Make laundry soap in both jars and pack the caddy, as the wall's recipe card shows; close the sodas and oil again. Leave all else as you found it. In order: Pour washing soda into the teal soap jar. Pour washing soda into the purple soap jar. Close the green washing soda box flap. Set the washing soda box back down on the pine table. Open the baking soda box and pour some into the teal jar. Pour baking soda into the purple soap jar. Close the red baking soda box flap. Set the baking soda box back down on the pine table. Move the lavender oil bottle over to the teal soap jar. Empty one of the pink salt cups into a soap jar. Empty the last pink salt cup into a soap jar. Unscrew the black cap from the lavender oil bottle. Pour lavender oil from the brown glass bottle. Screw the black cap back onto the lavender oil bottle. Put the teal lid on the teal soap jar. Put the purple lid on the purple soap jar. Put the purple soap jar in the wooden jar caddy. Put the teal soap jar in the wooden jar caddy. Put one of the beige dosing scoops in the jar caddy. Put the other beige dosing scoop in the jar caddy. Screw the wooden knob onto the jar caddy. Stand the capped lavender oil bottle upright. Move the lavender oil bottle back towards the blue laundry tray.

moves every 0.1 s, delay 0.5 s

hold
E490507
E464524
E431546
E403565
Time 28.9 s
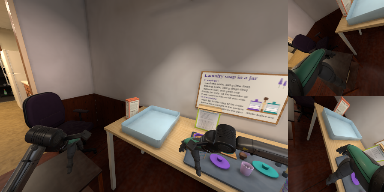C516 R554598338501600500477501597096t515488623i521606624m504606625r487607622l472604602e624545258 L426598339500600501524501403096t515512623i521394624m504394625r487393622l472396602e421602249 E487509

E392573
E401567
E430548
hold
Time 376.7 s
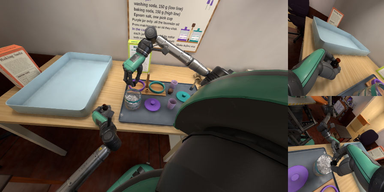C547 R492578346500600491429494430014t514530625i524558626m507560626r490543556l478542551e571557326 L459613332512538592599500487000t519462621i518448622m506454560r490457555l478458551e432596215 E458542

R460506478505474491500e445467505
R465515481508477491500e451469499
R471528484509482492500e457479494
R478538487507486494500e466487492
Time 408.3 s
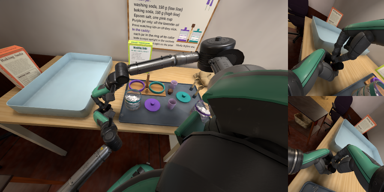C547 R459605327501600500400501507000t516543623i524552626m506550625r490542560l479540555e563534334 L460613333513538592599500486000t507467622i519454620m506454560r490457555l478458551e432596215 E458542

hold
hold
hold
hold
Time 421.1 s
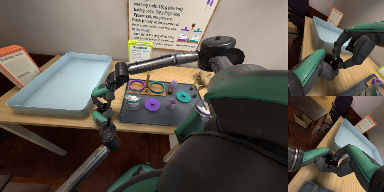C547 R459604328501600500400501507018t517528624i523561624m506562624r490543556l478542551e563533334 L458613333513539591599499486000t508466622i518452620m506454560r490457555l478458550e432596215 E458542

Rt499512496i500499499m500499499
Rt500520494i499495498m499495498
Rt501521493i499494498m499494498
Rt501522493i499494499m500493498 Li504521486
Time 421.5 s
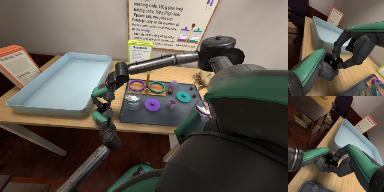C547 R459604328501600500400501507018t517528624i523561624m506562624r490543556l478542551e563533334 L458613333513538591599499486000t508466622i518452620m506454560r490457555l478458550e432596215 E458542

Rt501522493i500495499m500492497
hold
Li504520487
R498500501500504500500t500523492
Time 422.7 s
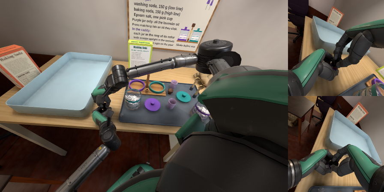C547 R459604327501600499412502547011t513532623i523555623m506562624r490543556l478542551e561537334 L458613333513539591599499486000t507466622i518452620m506454560r490457555l478458550e432596215 E458542

Rt500513495m500493498
R500500500t499507497 Lt502473489i503517489
Rt499509496i498492497m500497499
Lt503472489
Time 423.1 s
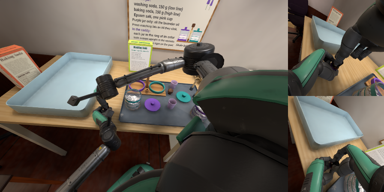C547 R458604328500600499449501586000t518543620i522554623m505557623r490543556l478542551e550540336 L459613333513538591599499486000t505467622i518454619m506454560r490457555l478458551e432596215 E458542

Rt500510496i498491498m500496499 L498503500
Rt499500500i500498500m500503501r500499502l501499502
Rt498485503i501509501m500513502r500499504l501499503
Rt498477504i501512501m500515503r500498508l501498507 Lt505472489i503516490
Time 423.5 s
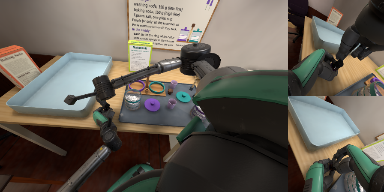C547 R458605328500600500451500587000t517547620i523555623m506552622r490543556l478542551e549541336 L459613333513538592599500486000t504467622i519455619m506454560r490457555l478458551e432596215 E458542

Rt498476504i501514501m500515502r500498507
Rt498480502
Rt499490500i500504500r500500502l500500502
Rt500499500r500500501
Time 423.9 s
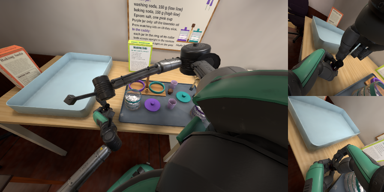C547 R458604328500600500451500587000t517544621i523557624m506556623r490542558l479541553e549541336 L459613333513538592599500486000t504467622i519455619m506454560r490457555l478458551e432596215 E458542

R500500500500493500500t500504500l500499501
R501500498500473500500
R503500498500455500500
R503500498499450500500e535488494
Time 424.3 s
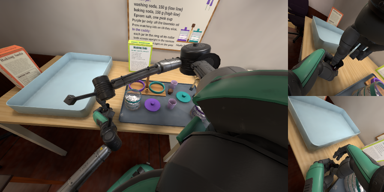C547 R458605328500600500451500587037t515519624i524571625m506571625r490540565l479540558e549541336 L459613333513538592599500486000t505467622i519454619m506454560r490457555l478458551e432596215 E458542

R501500499499452500500
R499500500499456501500e512488497
R499500501499460501500
R500500501500465501500 Lt505472489
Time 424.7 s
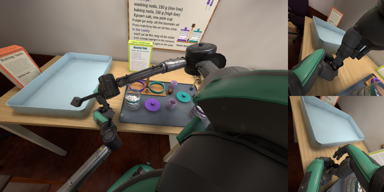C547 R459605327501600500423501564033t515522624i524571625m506571625r490540566l478539559e558539335 L459613333513538592599500486000t505467622i519454619m506454560r490457555l478458550e432596215 E458542

R500500500500478501500t497502500
R499500500500491500500
R499500501500498500500
Rt496503499
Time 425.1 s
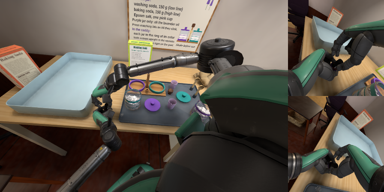C547 R459605327501600500400501504035t517521625i523571625m506571625r490540566l478539559e564534334 L459613333512538592599500487000t506467622i518454620m506454560r490457555l478458550e432596215 E458542

hold
Rt498502499i500498500m500498500
Rt499501500i500496501m500496501
Ri500496500
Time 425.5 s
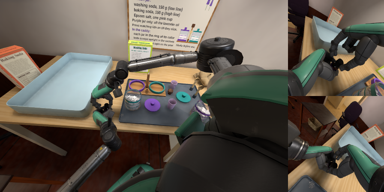C547 R459605327500600500401500484034t517521625i524570625m506571625r490540566l478539559e563535334 L459613333512538592599500487000t507467622i518454620m506454560r490457555l478458550e432596215 E458542

Rt499501500i500495500m500495500
Ri500494500m500494500
Rm500494500
Ri500494500m500495500
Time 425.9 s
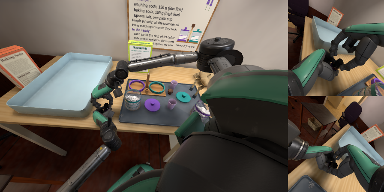C547 R459605327500600500401500484032t516521624i524568625m506569625r490540566l478539559e563535334 L459613333513538591599500487000t507467622i518454620m506454560r490457555l478458550e432596215 E458542

Ri500494500m500494500
Ri500494500m500494500
Ri500494500m500494500
Ri500494500m500494500
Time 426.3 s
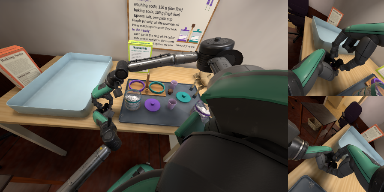C547 R459605327500600500401500484026t517521625i524561626m506562626r490540566l478539559e563535334 L459613333513538591599500487000t507467622i518454620m506454560r490457555l478458550e432596215 E458542

Rt499505499i500498499m500499499
Rt499510498i499498498m500498498r500500499l501500499
Rt499513497i499497497m500497497r500500497l501500497
Rt499513498i499497498m500496498
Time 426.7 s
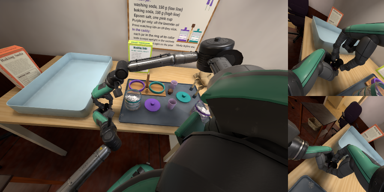C547 R459605327500600500401500484019t517521625i524555626m506555626r490540566l478539559e563535334 L459613333513538591599500486000t507467622i518454620m506454560r490457555l478458550e432596215 E458542

Rm500496498r500500497l501500497
Ri499497499m500495498r500500497l501501497
hold
Rr500500497l500500498
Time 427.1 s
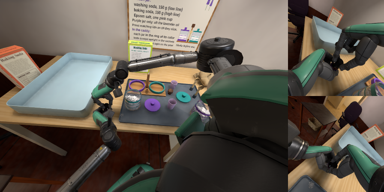C547 R459605327500600500401500484014t517523624i523551625m506554625r490540565l479539558e563535334 L459613333513538591599500487000t507467622i518454620m506454560r490457555l478458550e432596215 E458542

Rt498511497r500501497l500500498
Rt499507498i500498499m500497498r500500499
Rt500502500i500499500m500499500r500500501l500500501
Rt500499500i500501500m500501500
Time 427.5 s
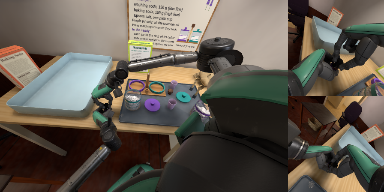C547 R459605327500600500401500484013t517524625i523551625m506554625r490540561l479540555e563535334 L459613333513538591599500487000t507467622i518454620m506454560r490457555l478458550e432596215 E458542

Rt500499500i500502500m500502500
Rt500499500i500503500m500503500r500500501
Rt499499500i500503500m500503500
Rt498495499i500510500m500509500r500500502l501500501
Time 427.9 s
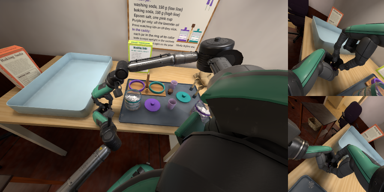C547 R459605327500600500401500484014t518523624i524551625m507554625r490540559l479540553e563535334 L459613333513538591599500487000t507467622i518454620m506454560r490457555l478458550e432596215 E458542

Rt497497499i500513500m500511500r500500503l500500503
Rt497499500i500511501r500501504
Rt499503500l500500503
Rt500505500i500502500r500500502
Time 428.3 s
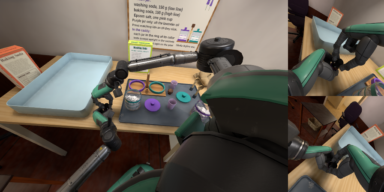C547 R459605327500600500401500484020t518520625i523554625m507557625r490540560l479539554e563535334 L459613333513538591599500486000t507467622i518454620m506454560r490457555l478458550e432596215 E458542

R502500501t500505500i500501500
R503500502t500505500r500500501l500500501
R503500503
R502500503t499503500 Lt505472489i503517490
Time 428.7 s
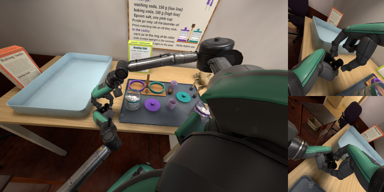C547 R459605327500600500401500484034t515518624i523567625m507567625r490540564l478539558e563535334 L459613333513538591599500486000t507467622i518454620m506454560r490457555l478458551e432596215 E458542

R501500502
Rt499500500
Rt500499500
hold
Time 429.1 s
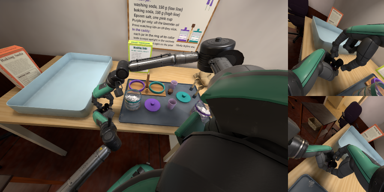C547 R460605328500600500401500484030t516523624i523568625m507568625r490540566l478539559e564535334 L459613333513538592599500486000t507467622i518454620m506454560r490457555l478458551e432596215 E458542

Rt500501500
Rt500504500i500496500m500496500
Rt500505500i500495500m500495500
Rt500505500i500495500m500495500
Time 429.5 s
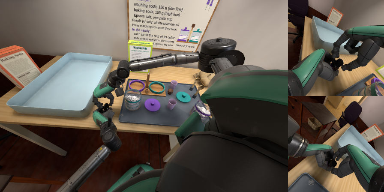C547 R460605329500600500401500484029t515524624i523568625m507568625r490540566l478539559e564535334 L459613333513538591599500486000t507467622i519454620m506454560r490457555l478458551e432596215 E458542

Rt500499500i500494500m500495500
Ri500495500m500495500
Ri500494500m500495500
Ri500494500m500495500
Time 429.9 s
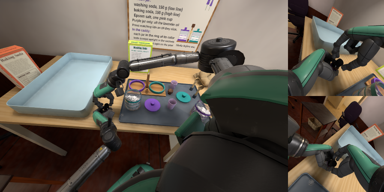C547 R460605329500600500401500484024t515526624i523564626m507565625r490540566l478539559e564535334 L459613333513538591599500486000t507467622i519454620m506454560r490457555l478458550e432596215 E458542

Ri500499500m500495500
Ri500500499m500495500
Rt501503500i500497499m500499500
Rt501508499i499493499m499498499r500500499
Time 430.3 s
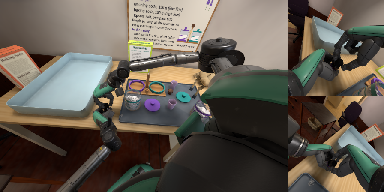C547 R460605329500600500401500484019t515525625i524559626m507558625r490540566l478539559e564535334 L459613333513538591599500486000t507467622i519454620m506454560r490457555l478458550e432596215 E458542

Rt501511498i499492498m499497498r500500497l501500497
hold
Rm500497498r500500497
Rr500500497l501500498
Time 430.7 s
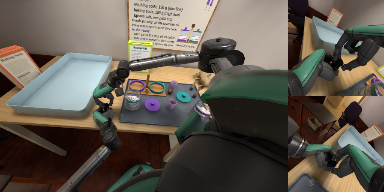C547 R460605329500600500401500484017t515524625i524558626m507555626r490540566l478539559e564535334 L459613333513538591599500486000t507467622i519454620m506454560r490457555l478458551e432596215 E458542

Rl500500498
Rr500500497l500500498
Rt501510498i498493498l500501498
Rt501513497i497491497m500496498r500501497l500501498
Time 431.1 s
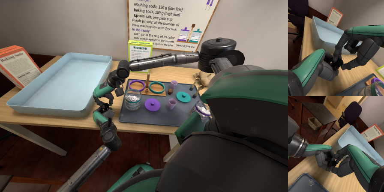C547 R460605329500600500401500484014t515526625i525556626m506554625r490540563l479539556e564535334 L459613333513538591599500486000t507467622i519454620m506454560r490457555l478458551e432596215 E458542

Rt501519495i497488496m500493497
R500500501500503500500t502521494i497487495m499493496r499501498l500501498
R500500501500517499500t502519494i497488495r499501499
R500500501500530499500r499501499l500501499e504504499
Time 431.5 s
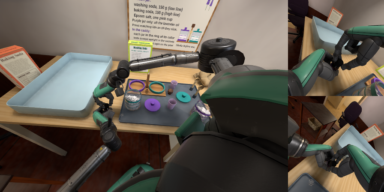C547 R460605329500600500401500484014t515526625i525556626m506554625r491540559l479540554e564535334 L459613333513538591599500486000t507467622i519454620m506454560r490457555l478458551e432596215 E458542

R500500501500537500500t503519494i496487495m500493497r500501499
R499500502500540500500t505518495i497488496m500493497r500501499
R499499502501542500500t508518496i497489496r500501499
R499499501501542500500
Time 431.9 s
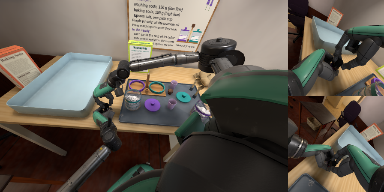C547 R460605329501600500400501495012t514527624i525556626m506554624r490541557l478541552e565535333 L459613333513538591599500486000t507467622i519454620m506454560r490457555l478458550e432596215 E458542

R499499501500541500500t513520494i497489495m500492496
R499499501500539500500t515522493i497488494m500491495e466506505
R498499499501526500500t516524492i496485493
R498499499t510521493i496487495m499493497
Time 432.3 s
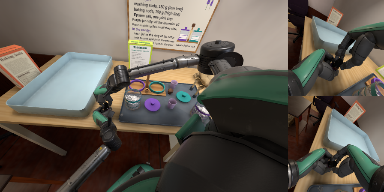C547 R460604329501600500413501550011t508528623i524554626m506554625r490543556l478542551e563537334 L459613332513539591599500486000t507467622i519454620m506454560r490457555l478458550e432596215 E458542

R499499499500502500500t510522493i496484494m499494498
Ri497483494
Lt501471488i503517490
R498500499t510522492i496481493m500494497
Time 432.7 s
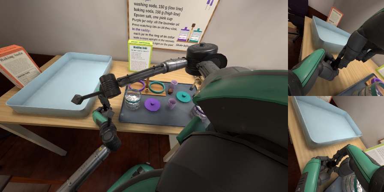C547 R460605329500600500450500586003t507533622i524555626m506547621r490543556l478542551e552540336 L459613332513538591599500486000t510467623i519453620m506454560r490457555l478458550e432596214 E458542

hold
hold
R500500500500500500500 Lt499472488i503518489
hold
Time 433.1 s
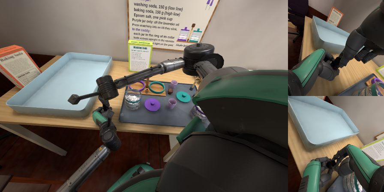C547 R460604329500600501452499587001t507535622i524555627m505546622r490543556l478542551e552541336 L459613332513539591599500486000t510467623i518453620m506454560r490457555l478458550e432596214 E458542

hold
hold
Rt511522493i502482493
Rt510518495i503485495m502497499r500500501
